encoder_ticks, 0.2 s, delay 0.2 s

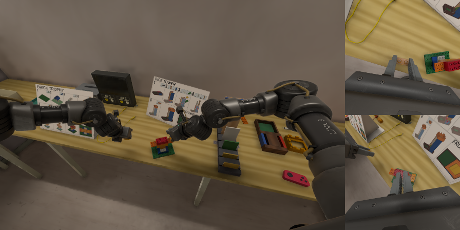R joints 86 33 -105 118 -37 -42 -59, 564 -78 195, 60 42 -68, 58 -82 0, 6. L joints 92 23 -115 95 -50 -21 -38, 623 149 129, 42 -12 -90, -28 -96 0, 30. Torso joints 777. Base. Camera 132 -14 699, 73 -13 -67, -18 -98 0
3031,2420,858,3392,1630,1569,1371,6,3100,2314,741,3127,1474,1811,1615,30,777,0,0,2048

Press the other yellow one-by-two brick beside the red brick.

2896,2394,835,3288,1925,1527,1098,8,3120,2307,744,3125,1521,1892,1431,0,777,0,0,2048
